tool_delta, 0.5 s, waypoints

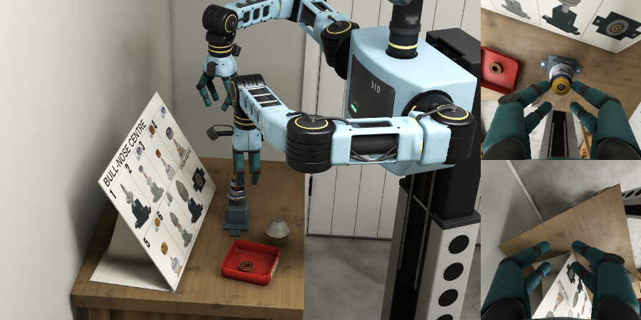R -37 907 1805, 0 100 0, 87 0 -50, 31, tips 18 -23 131, 19 24 131, -19 24 131, -19 -24 131. L 30 972 1551, 0 100 0, -10 0 100, 29, tips 19 22 131, 19 -23 131, -19 -22 131, -19 22 131. Base. Camera 1108, 1 52 86, 100 -2 0

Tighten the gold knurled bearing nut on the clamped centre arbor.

R500500500t500500500i500500500m500500499r500501499 L513519499499500349499t500500500i500501500m500501499r500500500 B501500500
